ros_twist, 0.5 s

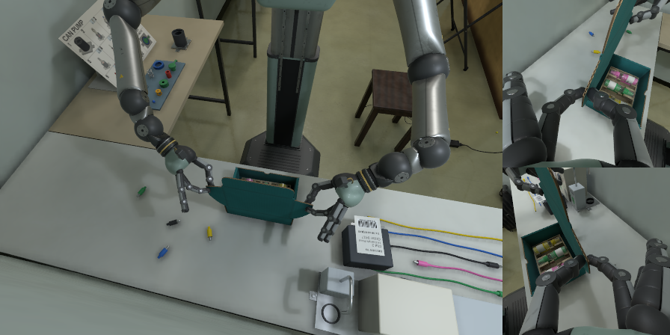R 651 -153 181, 37 76 -53, 90 -44 0, 0, tips 0 -9 144, 23 91 138, 0 7 146, -23 91 139. L 648 148 177, 37 -76 -54, -90 -45 1, 0, tips 0 9 144, 23 -95 136, 0 -7 146, -23 -95 136. Base. Camera 939 74 837, -49 -15 -86, -22 97 -4

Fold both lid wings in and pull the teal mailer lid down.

right_twist: {linear: {x: -0.045, y: 0.018, z: -0.002}, angular: {x: 0.00, y: -0.02, z: -0.54}}
right_gripper: {position: 0.000}
right_thumb: {thumb_x: 0.000, thumb_y: 0.000, thumb_z: 0.000}
right_index: {index_x: 0.000, index_y: -0.017, index_z: 0.010}
right_middle: {middle_x: 0.000, middle_y: 0.000, middle_z: 0.000}
right_ring: {ring_x: 0.000, ring_y: -0.002, ring_z: 0.000}
left_twist: {linear: {x: -0.043, y: -0.020, z: -0.003}, angular: {x: 0.00, y: -0.01, z: 0.54}}
left_gripper: {position: 0.000}
left_thumb: {thumb_x: 0.000, thumb_y: 0.000, thumb_z: 0.000}
left_index: {index_x: 0.000, index_y: 0.006, index_z: 0.003}
left_middle: {middle_x: 0.000, middle_y: 0.000, middle_z: 0.000}
left_ring: {ring_x: 0.000, ring_y: 0.008, ring_z: 0.004}
cmd_vel: {linear: {x: 0.000, y: 0.000}, angular: {z: 0.000}}
